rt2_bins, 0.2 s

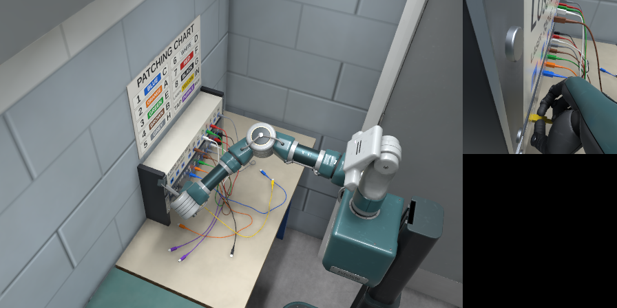R 656 -57 107, 50 -11 -86, -12 -99 6, 0, tips 16 37 106, 19 57 109, 6 45 62, -10 44 55, -22 42 51. Base. Camera 146 774 1345, 25 -65 -72, -92 -39 4

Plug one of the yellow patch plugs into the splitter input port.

0 128 128 128 128 128 128 255 129 131 126 129 125 126 128 128 128 128 127 128 128 128 128 128 128 128
